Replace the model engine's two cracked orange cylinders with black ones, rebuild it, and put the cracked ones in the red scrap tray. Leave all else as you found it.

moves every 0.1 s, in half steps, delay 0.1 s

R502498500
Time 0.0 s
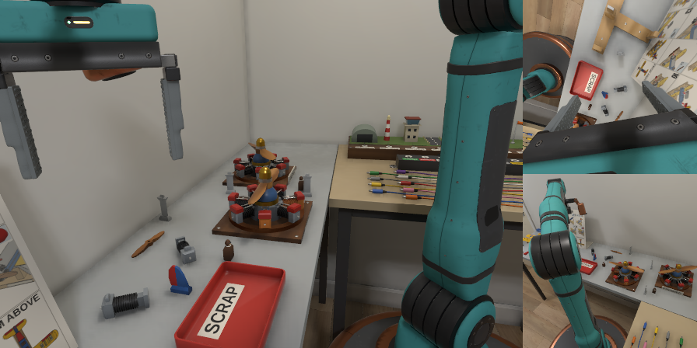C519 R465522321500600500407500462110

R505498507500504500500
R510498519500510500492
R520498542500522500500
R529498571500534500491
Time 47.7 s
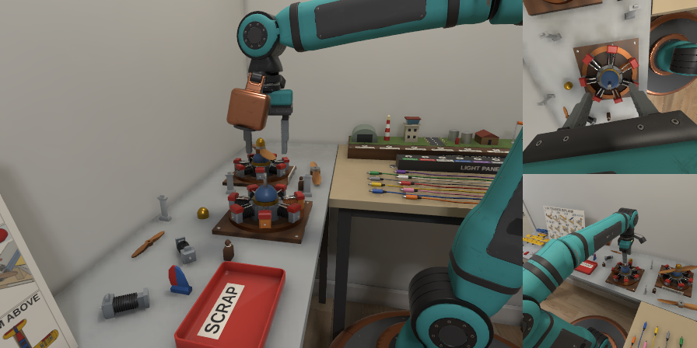C519 R502549419500600500599500483066

R499594494
R500598496
R500590498
R502566498
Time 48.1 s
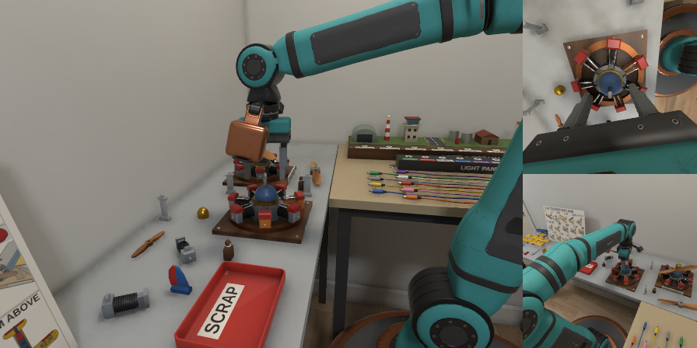C519 R501563418500600500599500483066

R502544498
R502520498
hold
R500500500
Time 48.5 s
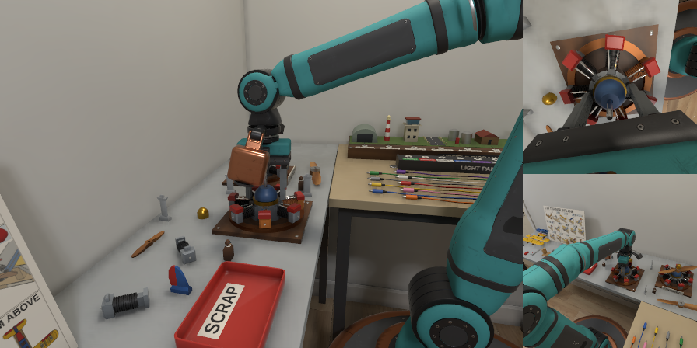C519 R501573418500600499599500483066

R500498500500500500460
R500498498500500500460
R500498498500500500460
R502498498500500500490
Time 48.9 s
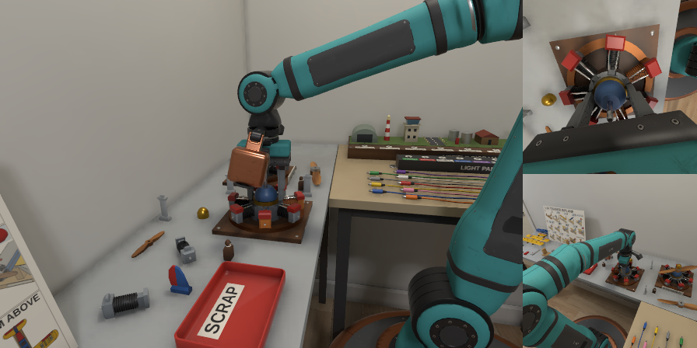C519 R501573418500600499599500483058

R502498498500500500490
R502498498500500500490
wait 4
R500482498
R500466500
R502440500
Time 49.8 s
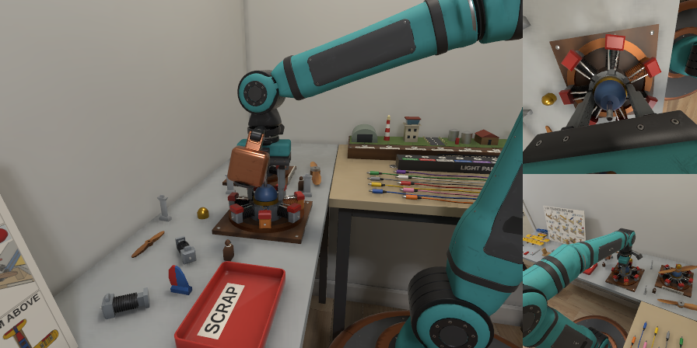C519 R501572418500600499599500483058

R502426498
R502414498
R500412498
R496412502
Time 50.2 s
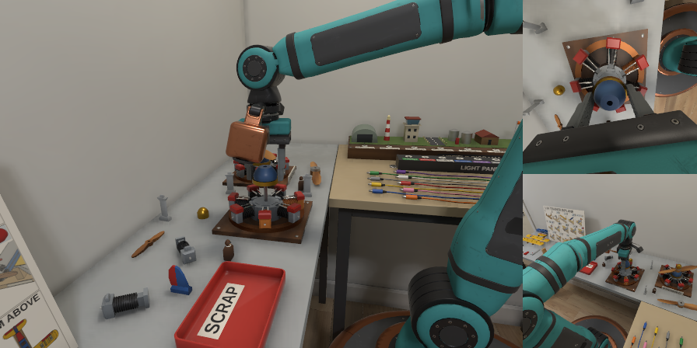C519 R501559418500600499599500483058

R489418505502502500500
R477438514
R464460521
R447480529500504500500
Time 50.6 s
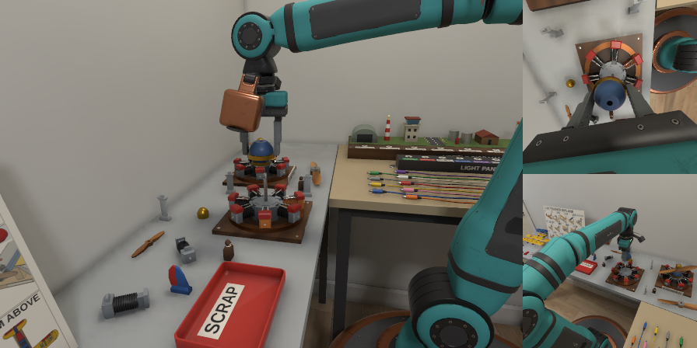C519 R499547420500600500598500482058

R436492536
R430498539500506500500
R430506541
R430524541500506500500
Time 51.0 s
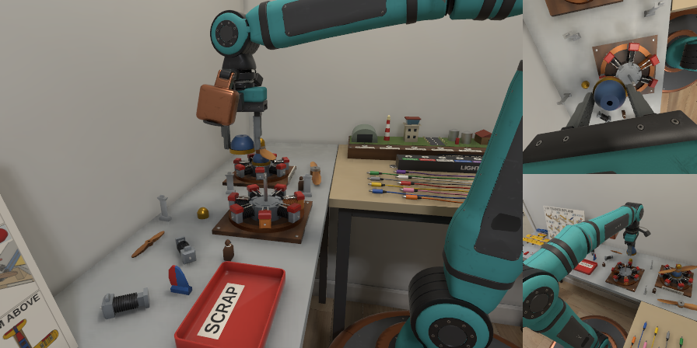C519 R487545426500600500598500479058

R430548541
R430570541500504500500
R430582541502504500500
R436586538
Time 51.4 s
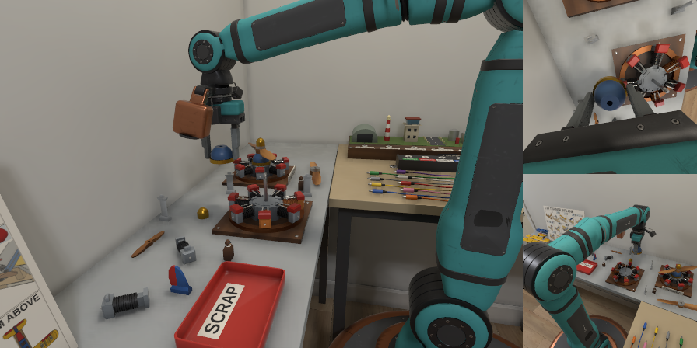C519 R474555434501600499597499477058

R445586533502504502500
R459584524500504502500
R472584517
R487578509
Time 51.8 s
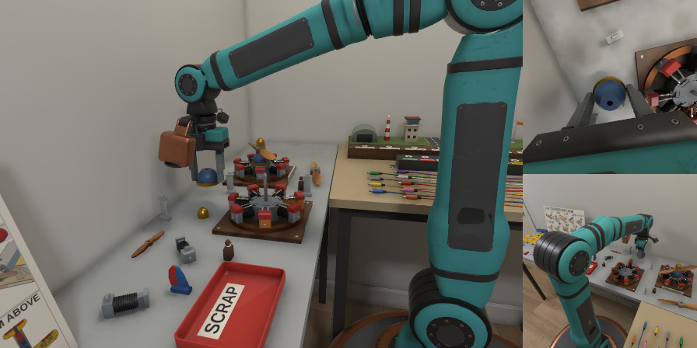C519 R464573440500600500597500474058

R496568504
R502548500
R502530498
R502512498
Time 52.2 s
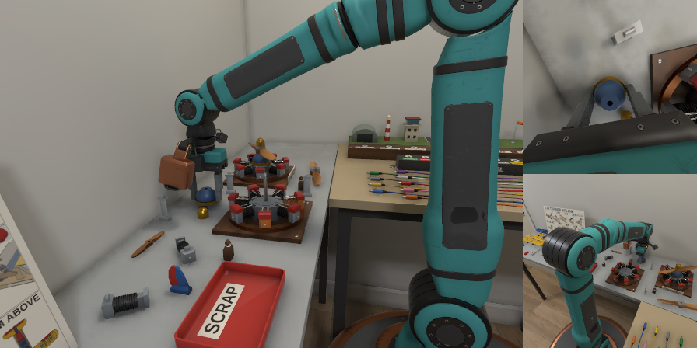C519 R463583441500600500597500474058

R502504498500500500514
hold
hold
hold
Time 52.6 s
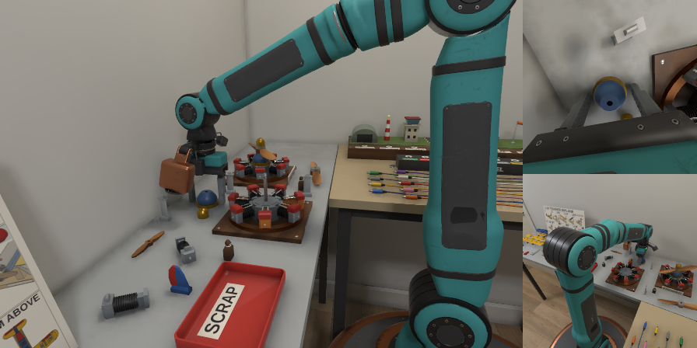C519 R463584441500600500597500474072

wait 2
R502482500
R502462500
R502430498
R502408496500500500462
R506394484500498500500
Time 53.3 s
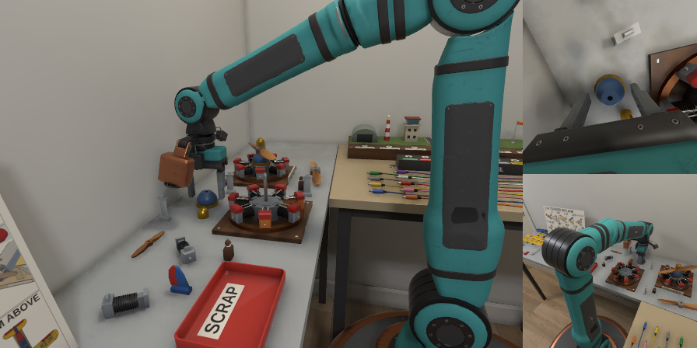C519 R463579441500600500597500474072

R513396469500496500500
R526416442502492500500
R540442418502490500500
R560470397500486500500
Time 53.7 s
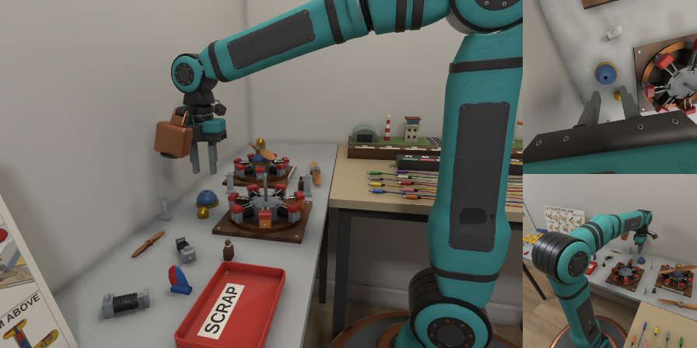C519 R466560435500600500597500477034

R577486391498484500500
R597494397498484500500
R607498408500484502500
R614498425500484502500
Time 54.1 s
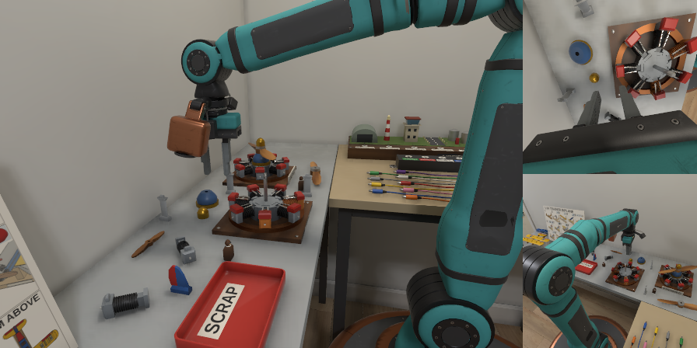C519 R477558418500600500599500485034

R610502442498484500500
R592514461498488498500
R569532475498492498500
R542558486
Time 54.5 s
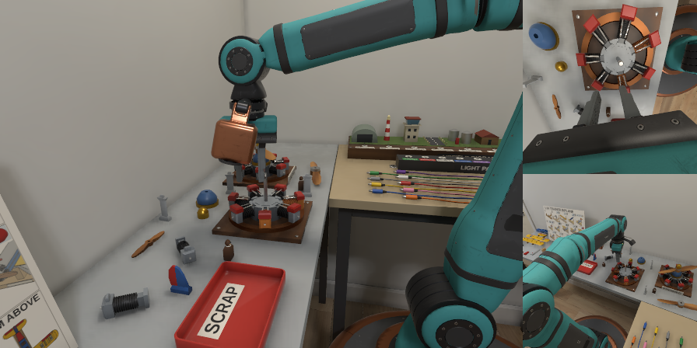C519 R495559407499600500600501495034

R521578494
R506584499
R502574498
R502552498
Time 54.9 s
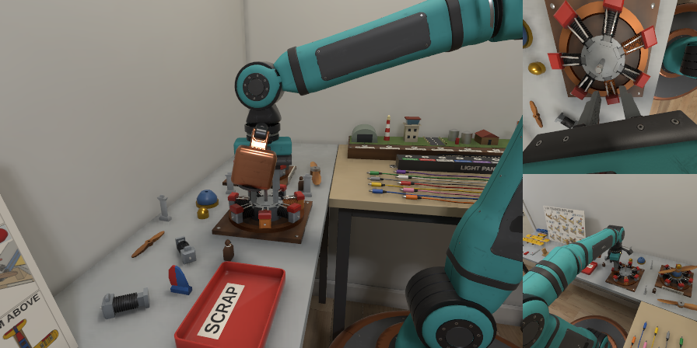C519 R501571405500600500600500496034

R502534498
hold
R500506498500500500466
hold
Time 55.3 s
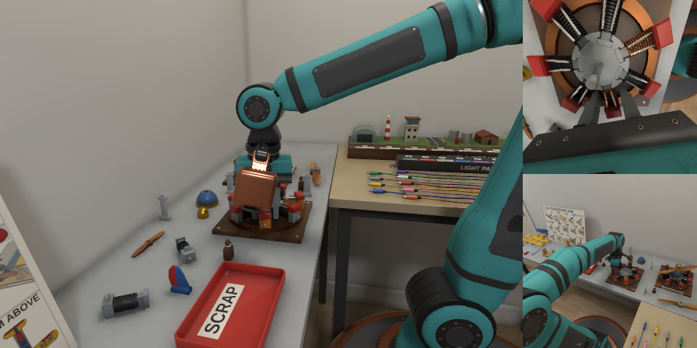C519 R501579405500600500600500496034

hold
hold
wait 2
R502484498
R502466498
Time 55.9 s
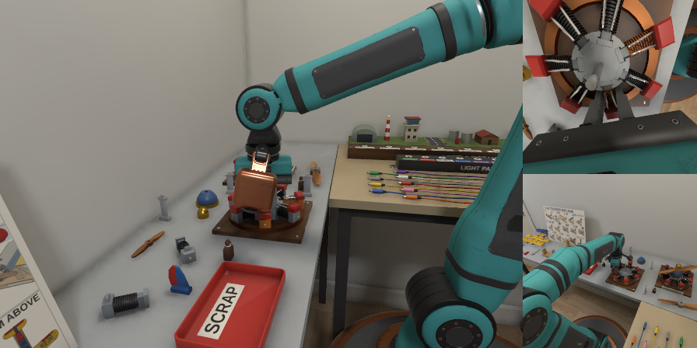C519 R501579405500600500600500496021

R502442498
R498426500
R486416501
R468414499
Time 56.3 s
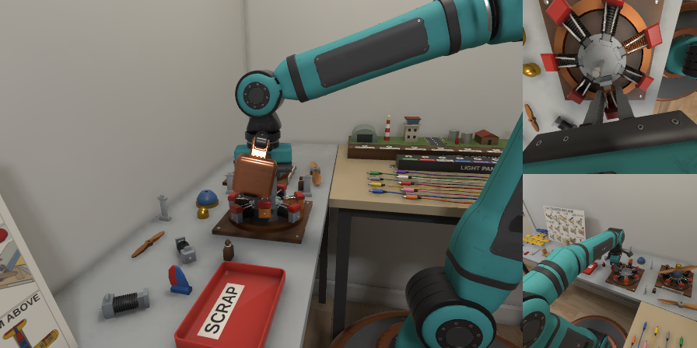C519 R501571405500600500600500496021

R438426498500498500500
R410444499
R383468501500496500500
R369486499500496500500
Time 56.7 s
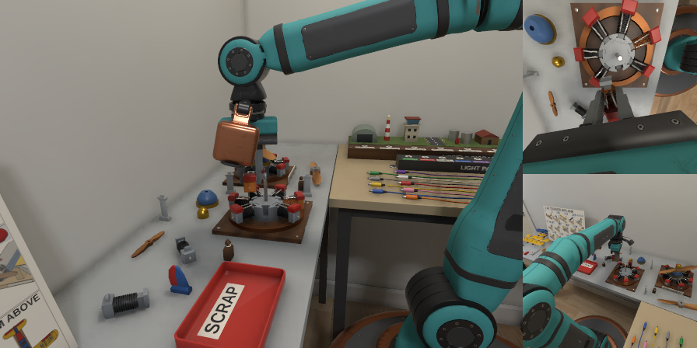C519 R489557405500600500600500497021

R369496499
R379500500500496502500
R406504499
R434514500
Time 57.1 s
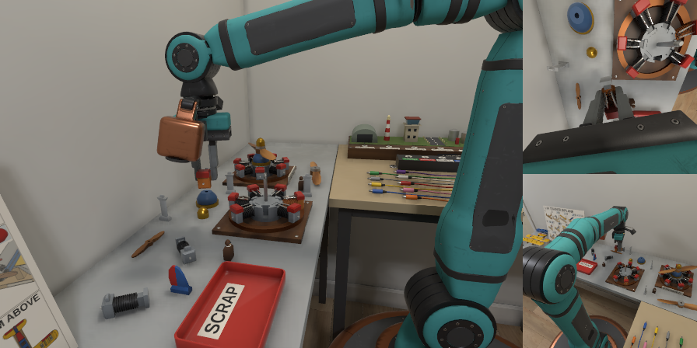C519 R468556406501600500600499499021

R464540498
R484568500
R496592500
R502600498
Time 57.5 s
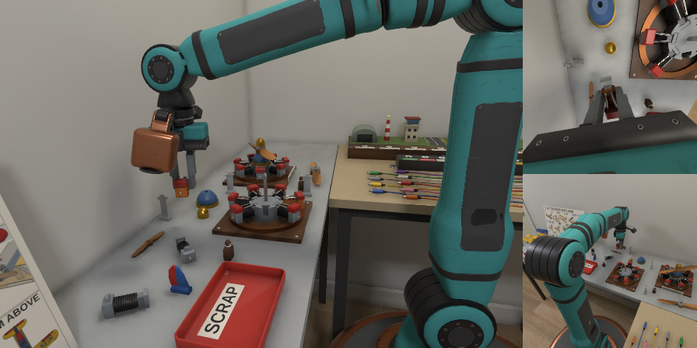C519 R459564406500600499600500500021

R504590498
R504574498
R502550500
R502532500
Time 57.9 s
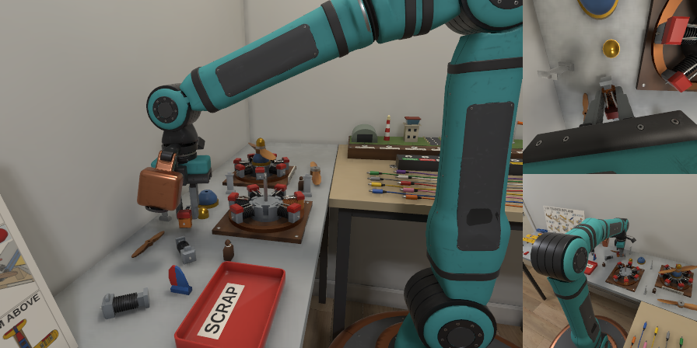C519 R459580406500600500600500500021

R502514498
R502504498502500500515
hold
hold
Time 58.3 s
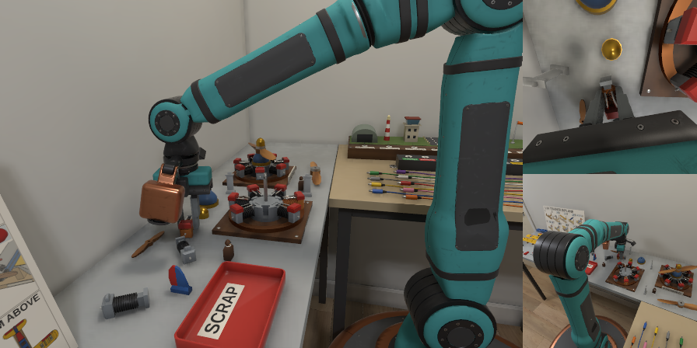C519 R459584406500600500600500500034

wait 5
R504496500
hold
hold
hold
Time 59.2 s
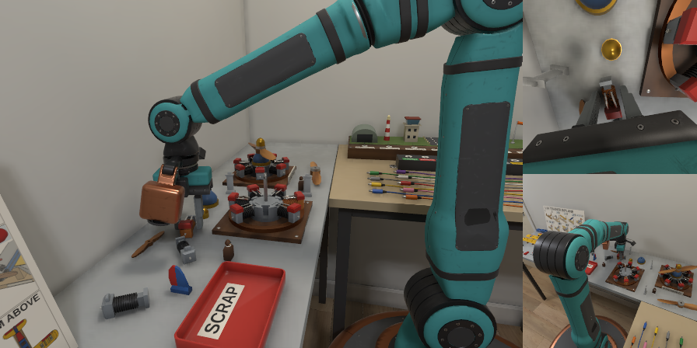C519 R459583406500600500600500500036

R502482498
R502464498
R502432498
R502410496500496500500
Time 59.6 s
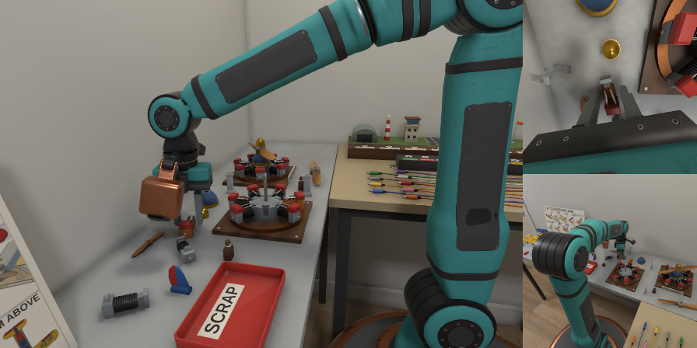C519 R459580406500600500600500500036

R504398482500488500500
R506402460500476500500
R511428427500456500500
R514460401500438500500
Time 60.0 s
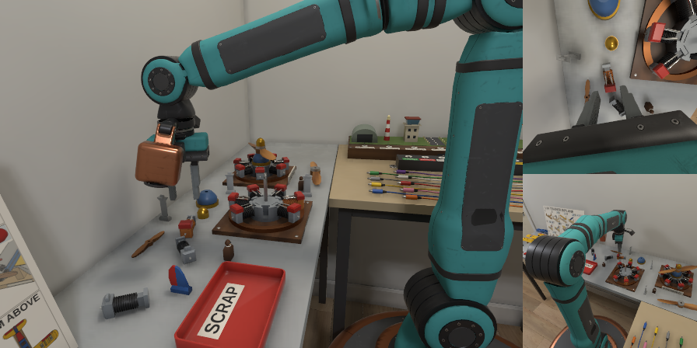C519 R460563402500600500600500509036

R514502397500434500500
R513532409498442500500
R510558439498462500500
R507570465498480500500
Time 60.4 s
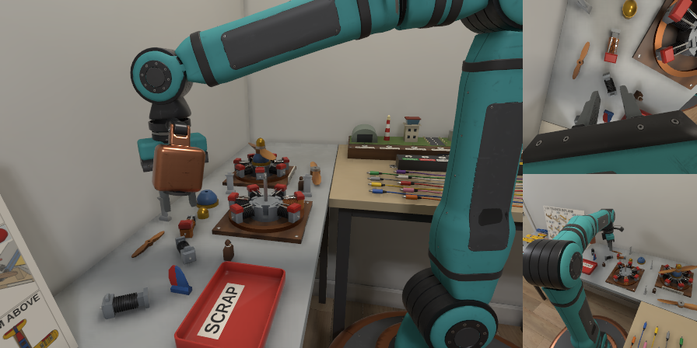C519 R461564385500600500589500545036

R505562486500492500500
R505542494
R502520498
hold
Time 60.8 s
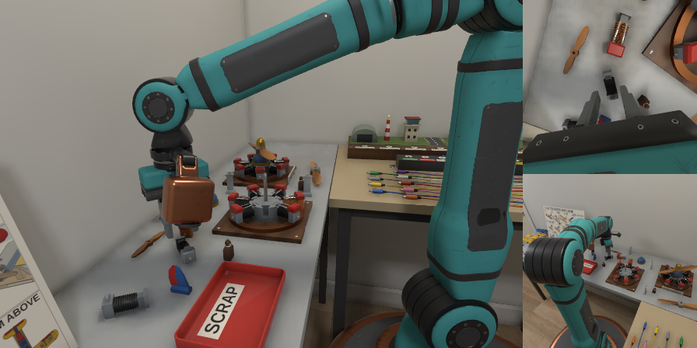C519 R462574382500600500587500550036

hold
hold
R502508500500502500500
R502522502
R502536502500504500500
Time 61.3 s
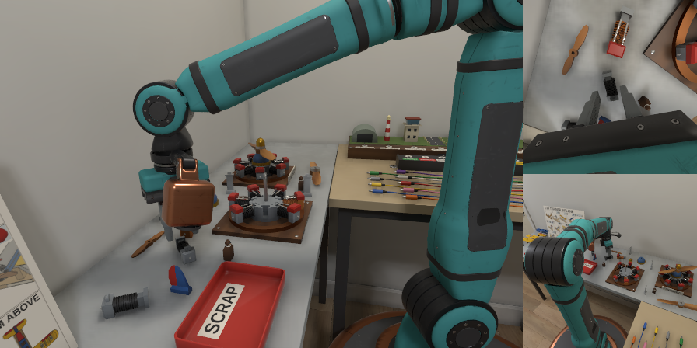C519 R462576382500600500587500549036

R502540502
R502532500
R502522500
R502510500
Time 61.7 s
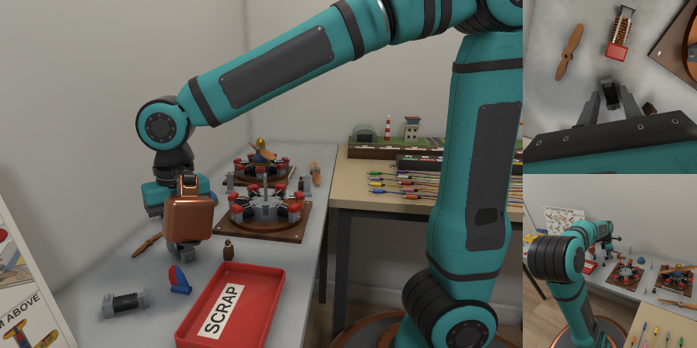C519 R462582383500600500588500548036

hold
hold
hold
R502498498500500500464
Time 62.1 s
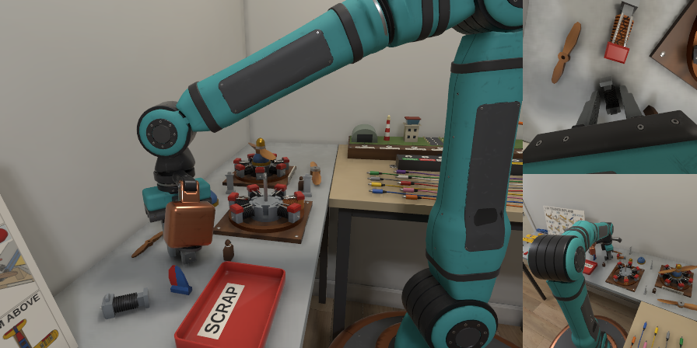C519 R462584383500600500588500548036

hold
hold
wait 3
R502482500
R504462500
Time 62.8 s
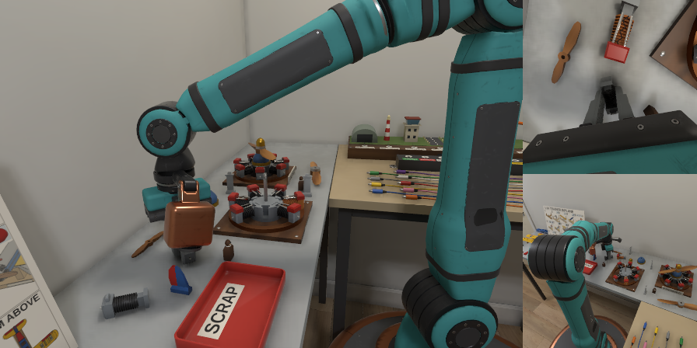C519 R462584383500600500588500548021

R512430505500504502500
R525408512500510502500
R550392527500520500500
R572392541500528500500
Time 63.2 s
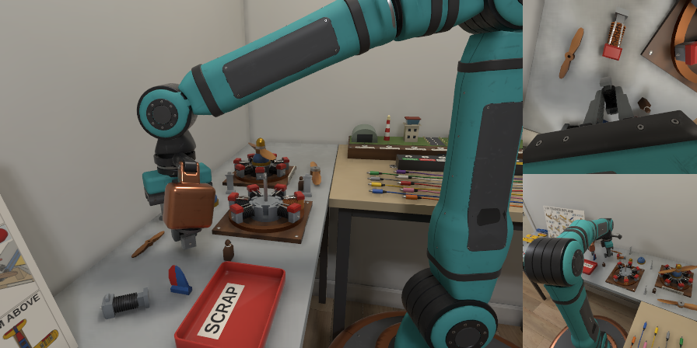C519 R464572384499600500589501545021

R599410556500538500500
R614434563500544500500
R620464568500548498500
R616486566502546498500
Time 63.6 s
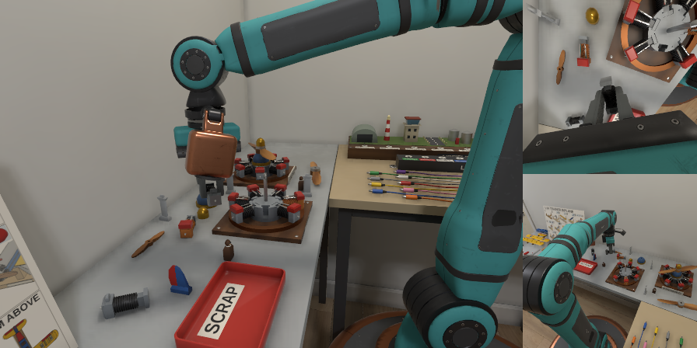C519 R478558392499600499596501527021

R601502558502540498500
R582514546502532500500
R553540529500522500500
R530566517
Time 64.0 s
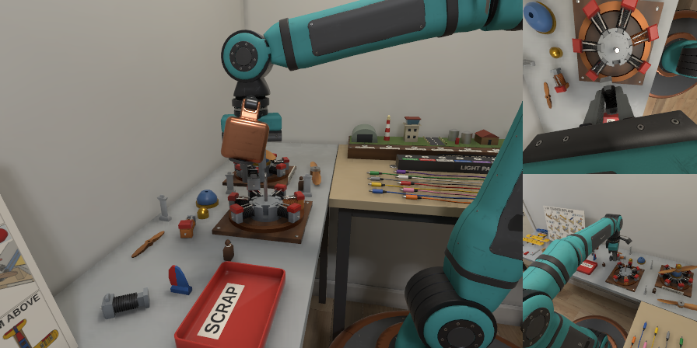C519 R498557404499600499600501500021

R513576507500504498500
R506572503
R502552498
R502534498
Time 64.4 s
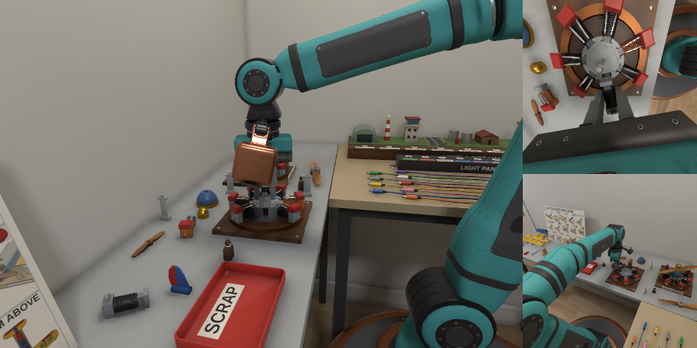C519 R501570405500600499600500497021

R500516498
hold
hold
hold
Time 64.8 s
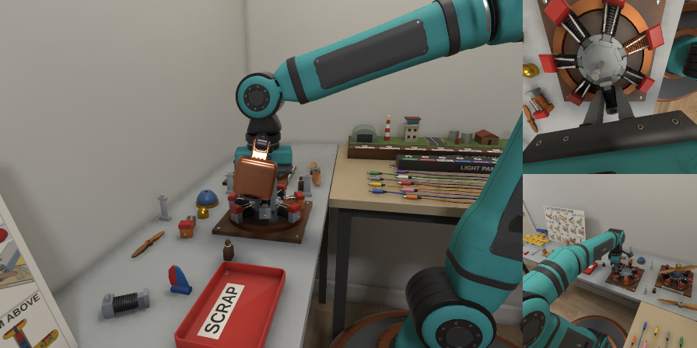C519 R501574405500600499600500497021

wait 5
R500512496
R500524496
R500528498
R500522498
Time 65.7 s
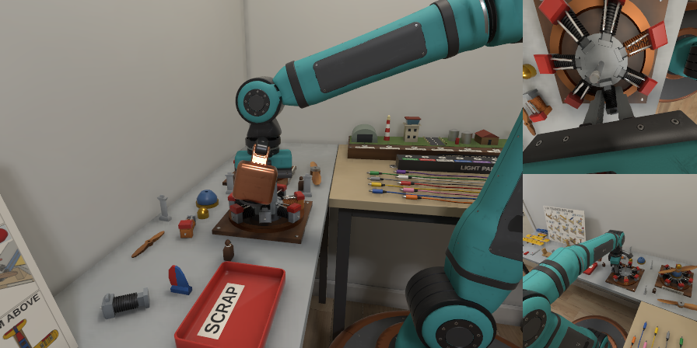C519 R501576405500600500600500497021

R502514498
R502506498500500500513
hold
R500498498
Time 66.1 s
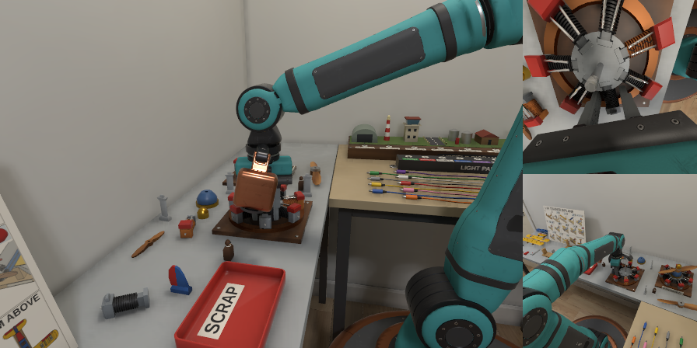C519 R501579405500600500600500497034

hold
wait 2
R502482498
R502464498
R502436498
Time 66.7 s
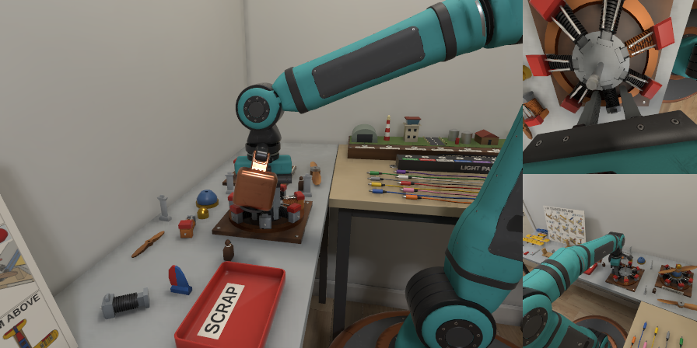C519 R501577405500600499600500497034

R502418498502502502500
R504424498502514502500
R508446499500530500500
R516474500500558500500
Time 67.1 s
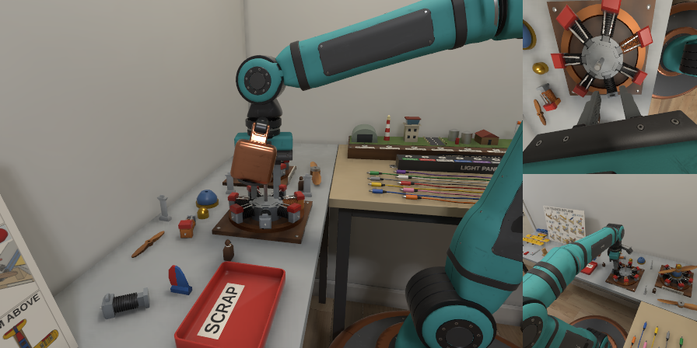C519 R501564405499600500599501489034

R522488498500586498500
R530496499500610500500
R530498499500624500500
R530498501500632500500
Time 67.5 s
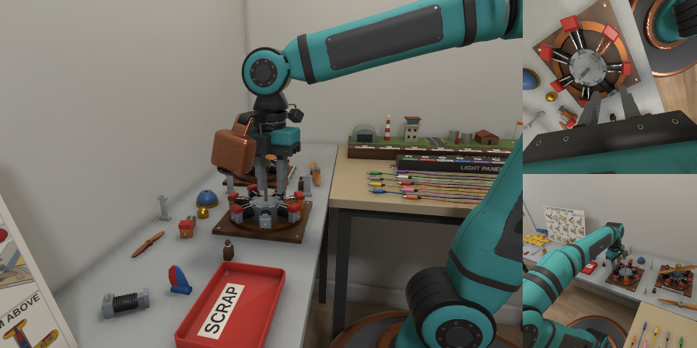C519 R505563405500600500582500442034

R528498503500634500500
R527498507500636500500
R525498509502638500500
R523498510502640500500
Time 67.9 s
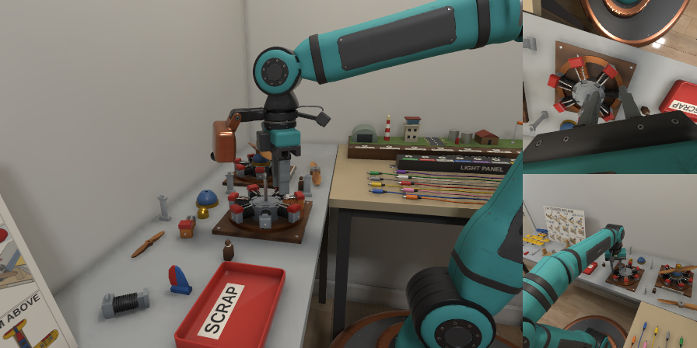C519 R510563406500600499513499401034

R519500510502640500500
R517500512500640500500
R515498515500640500500
R512498517500640500500
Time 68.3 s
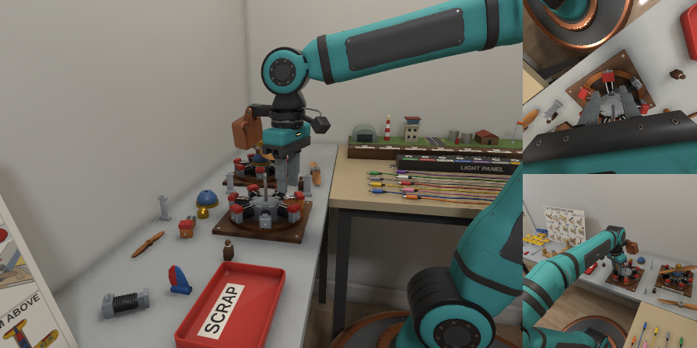C519 R513563408500600500433500426034

R510498519502640498500
R508498521502640498500
R506498525500640498500
R503498526500640500500
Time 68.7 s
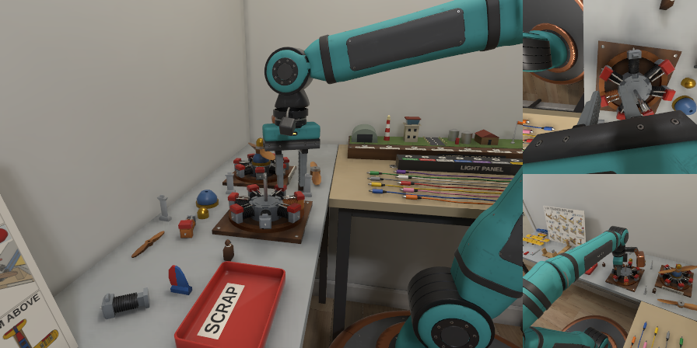C519 R515563412500600500400500503034

R499500528500640500500
R497498528500636498500
R495498528500628498500
R495500526500608498500
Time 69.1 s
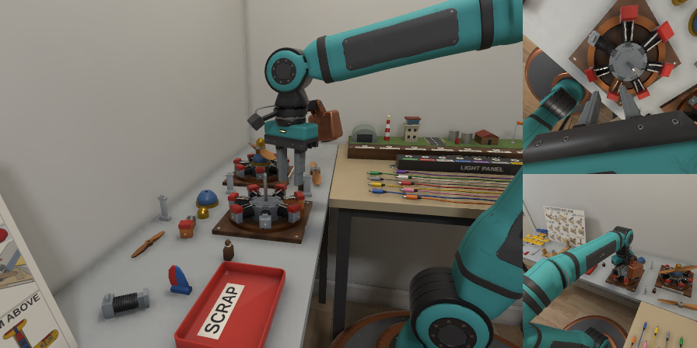C519 R515563418500600499444501583034

R496506520502582500500
R499526512502552500500
R500550504500526500500
R500566500
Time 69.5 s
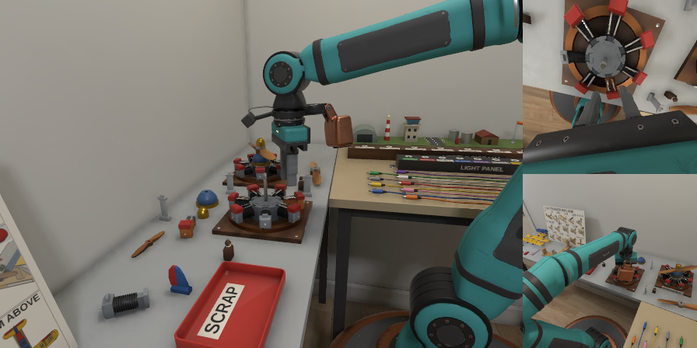C519 R514566420500600500480500598034

R500570500500502500500
R500554500
R502538498
R502518498
